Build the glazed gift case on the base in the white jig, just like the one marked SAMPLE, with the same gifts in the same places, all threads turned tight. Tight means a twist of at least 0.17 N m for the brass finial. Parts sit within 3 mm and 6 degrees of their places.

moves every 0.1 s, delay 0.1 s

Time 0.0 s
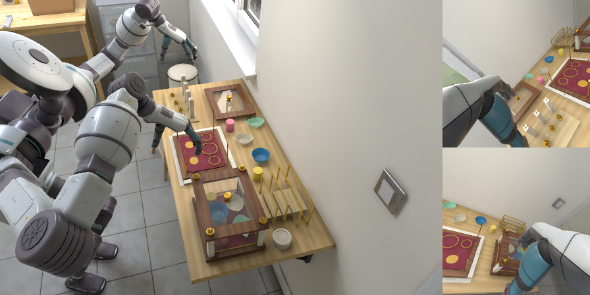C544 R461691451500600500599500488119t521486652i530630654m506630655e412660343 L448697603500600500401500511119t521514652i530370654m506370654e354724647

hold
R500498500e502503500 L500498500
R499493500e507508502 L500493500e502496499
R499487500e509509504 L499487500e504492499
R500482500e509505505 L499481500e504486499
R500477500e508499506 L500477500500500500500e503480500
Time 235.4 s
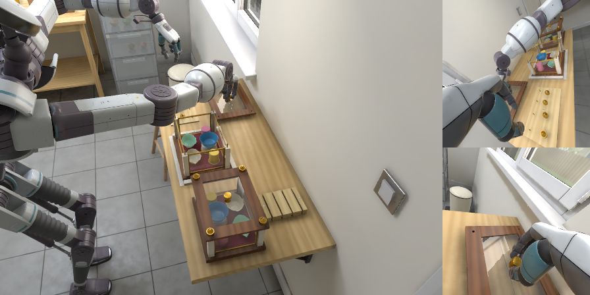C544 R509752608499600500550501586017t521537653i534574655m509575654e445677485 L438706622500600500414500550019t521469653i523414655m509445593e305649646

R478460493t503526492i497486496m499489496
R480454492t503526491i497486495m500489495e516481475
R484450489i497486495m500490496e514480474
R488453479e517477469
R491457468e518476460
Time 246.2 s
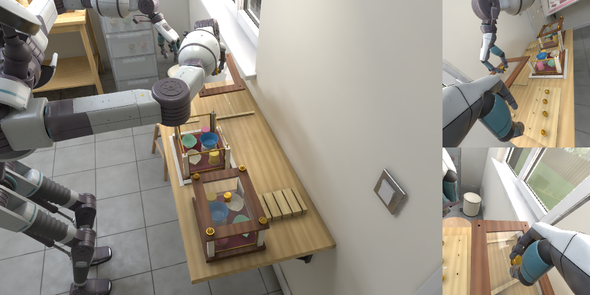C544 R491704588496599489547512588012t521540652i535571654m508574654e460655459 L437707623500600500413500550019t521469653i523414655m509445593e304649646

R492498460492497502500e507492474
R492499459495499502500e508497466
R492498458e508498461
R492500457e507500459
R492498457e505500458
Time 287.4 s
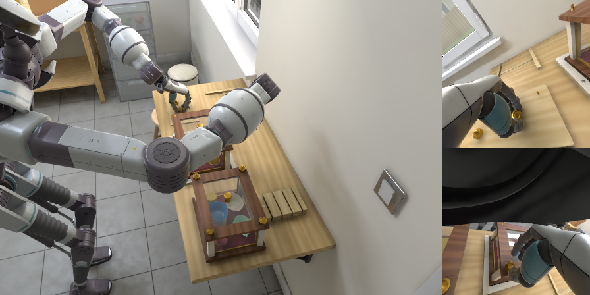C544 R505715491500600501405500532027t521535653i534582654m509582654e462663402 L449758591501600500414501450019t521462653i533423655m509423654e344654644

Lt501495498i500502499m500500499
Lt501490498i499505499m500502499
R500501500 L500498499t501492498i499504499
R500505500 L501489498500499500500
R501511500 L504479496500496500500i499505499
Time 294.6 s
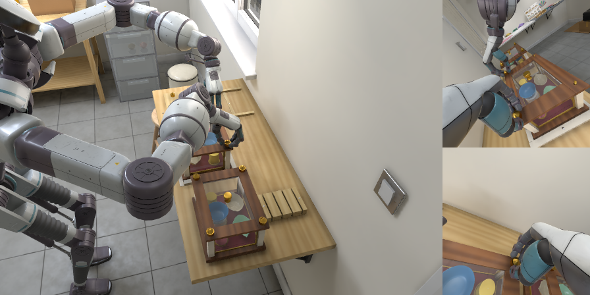C544 R504724491499600502599501489015t521540652i534576654m508574654e455657377 L490723547502600499480502598015t522461653i533426654m508425653e388652625

R502500501498546500500e515506549 L501501499501549501500t500486496
R502500501499547500500e514492551 L501501499502550501500
R501500501498544500500e512476547 L501500499502547501500
R502500501498535501500e509470540 L501500499502538502500e531495466
R502500501498525501500e505476528 L500501499502526502500
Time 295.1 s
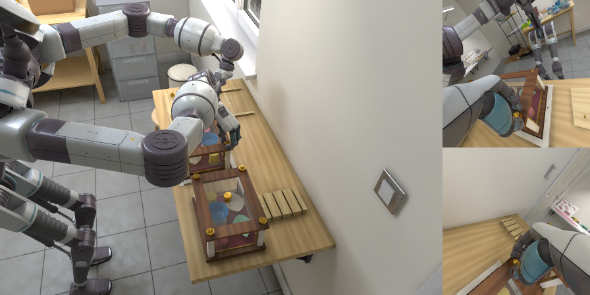C544 R504724491501600502560501420015t520539652i534575654m508575654e463655400 L490724547501600497562502579015t522461653i533426654m508425653e407656608

R501499500499513501500 L500500498502513501500
hold
hold
hold
Rt505513497i499496499 Lt498486496
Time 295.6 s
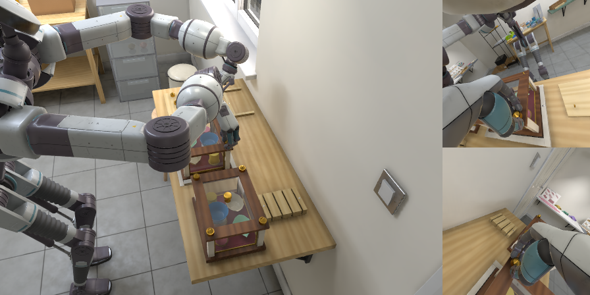C544 R504724491500600501546501411015t520540652i534575654m508575654e464649407 L490724547500600498574501567015t522461653i533426654m508425653e412655602

hold
hold
R502500499499497500500t502508498i499497499m500497499e500492501 L500500499502497500500t499491497i500503499m500502499
R502499499499493500500t500502500i500499500m500499500e499483498 L500499499502493500500t500498500i500501500m500501500
R501498500500486500500t499500500i500501500m500501500e498478493 L500498499502486500500t500501500i500499500m500499500
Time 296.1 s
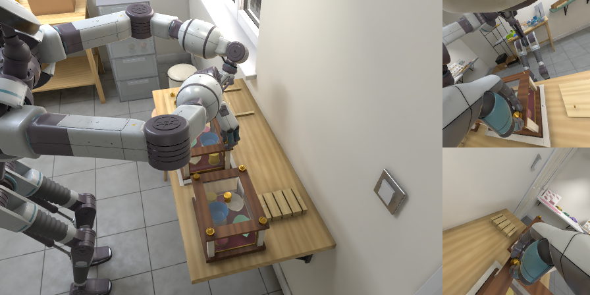C544 R505724491500600500549500413015t521539653i533576654m508575654e464648408 L490723547501600499572500569015t522461653i534426654m508425653e412655602

R501497499500477501500t499499500m500501500 L500497500501477500500e485496518
R500498499500466501500i500502500m500501500 L499498501501465500500t500501500i499499500m500498500
R500499499500457500500t500500499i500502500m500501500 L499498502500455500500i500499500e466496535
R499500499500453500500t500500499i500501500m500502500 L498499502499451500500t501502500i500498500m500498500
R499500498500453500500 L499499501499450499500t501502500e459490535
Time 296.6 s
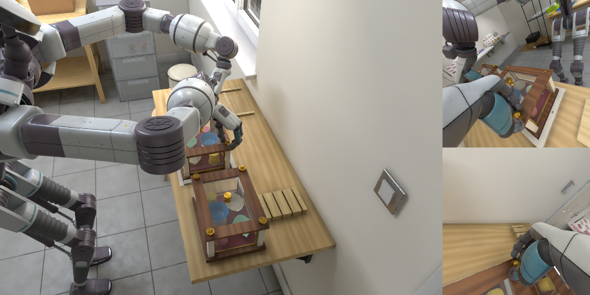C544 R505723492500600500588500453021t521536653i533578654m508577654e462640397 L491723547500600501521499598020t522463654i534423655m508423654e402653613

R499500498501456500500t499501499m500501500 L499500501499453499500
R500499498501459500500 L499499501499457499500t500501500i500499500e468480523
R500501498501464501500t500502500 L499500501499462499500t499500500i500498500m500499501
R500500499501469501500 L499499501499468498500
R500500499501473500500t500502500 L499500501499471499500m501498501e487475506
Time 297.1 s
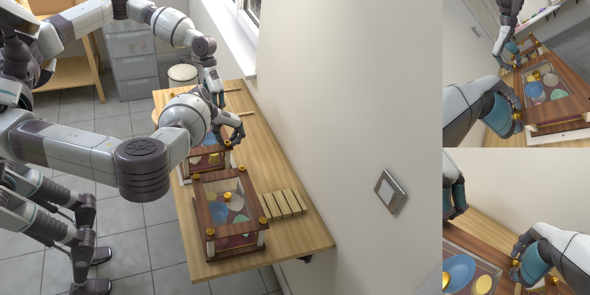C544 R505723491500600499597500525021t520536652i533578654m508578654e455639377 L490722547499600501445499583024t522465654i534421654m508421654e386644626

R501501499501474500500 L499500501500472499500
R501501498501475501500 L499500500500473499500
R501501498501475501500e494497489 L499500499500475500500e497486499
R501500499501475501500 L499501500501475500500e498505502
R501500500500476501500 L500501501501474500500e497519505
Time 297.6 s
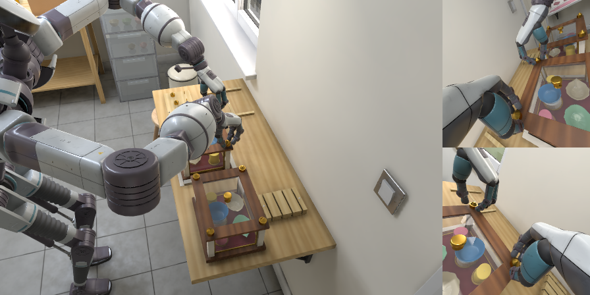C544 R505723491500600500574500567020t520537652i533578654m508578654e450639368 L490722547499600499412500547025t522465654i534420655m509420655e382633627

R501501500500475500500t499500500 L500501501501473499500e500530504
R501499501501473500500t500499500m500501500 L501499501501472499500e502528502
R501500500501472501500i500501500e501517499 L500501500501471500500
R502498500501471501500e502534499 L502499500501469499500
R501501499500470501500e503548502 L501500499501468500500
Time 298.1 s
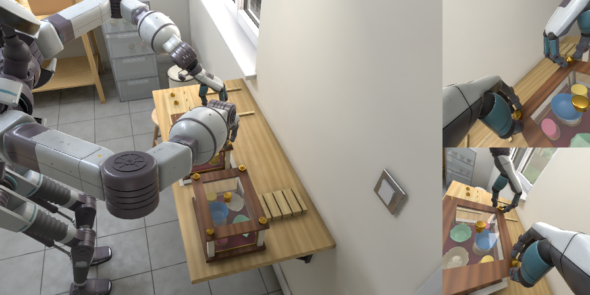C544 R505722491501600500534500594022t520536653i533578654m508579654e450641367 L490722547500600498400500496025t522465654i534420655m509420655e383643628

R500503499500469501500t501502500 L500502500501467500500
R501500501500464501500t501501500m500501500e508539519 L501500500502463500500
R500500501500459501500t501500500i500501500 L500501500502457501500
R500502500500455501500m501501500 L501500499502453501500e539503468
R501500501499453501500 L501500499502451501500
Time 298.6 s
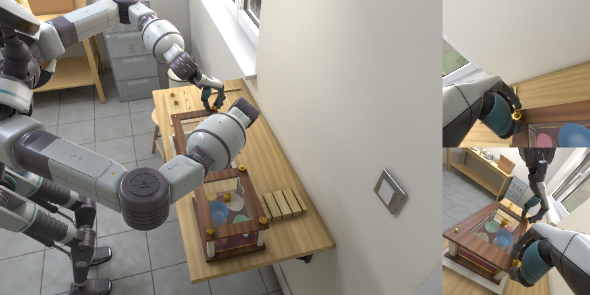C544 R505722491501600501469499595023t521536653i533579654m508580654e453662373 L490722547501600498426499432025t522465654i534420655m509420655e395646619

R500501501499453501500 L501500499502450502500e539505461
R500500502499453501500 L500501499501450502500e538486457
R500500502499458501500e514493547 L500500499502457501500e530470459
R499501501498468501500 L500500499502468502500e523470467
R499500500498480500500 L499500500501480502500e514480478
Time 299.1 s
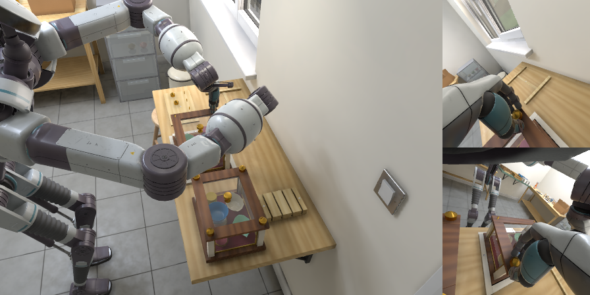C544 R505723491500600502410499543023t521536653i533580654m509580654e461664396 L490723546502600498502498400025t522465654i534420655m509420655e413642601

hold
R499500501 L499500501501498501500
hold
Rt500498500i500502500 Lt500498500m500501500
Rt500502500i500498500m500497500 L501500500500501500500t500494500i500504500m500504500
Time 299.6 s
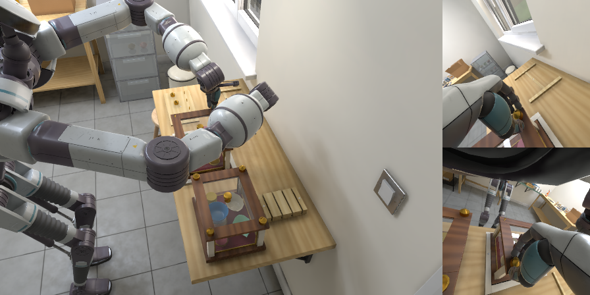C544 R505723491500600501405500532023t521536653i534580654m509580654e462663402 L490723547501600499514499401025t522465654i534420655m509420655e416637595

R500500500500501500500t500503500m500495500 L501500499500502500500t500493500i500505500m500505500
R500500500500502500500 L500500500500502500500t500494500i500505500m500505500
R500500499500502500500t500500501i500497500m500495500 L499500500500502500500t500500499i500505500m500502500
R500500499500503500500t500498501i500497501m499500500 L500500500500503500500t500495498i499502499m500502499
R500501500500504500500 L500500500500504500500t500489497i499504499m500504498
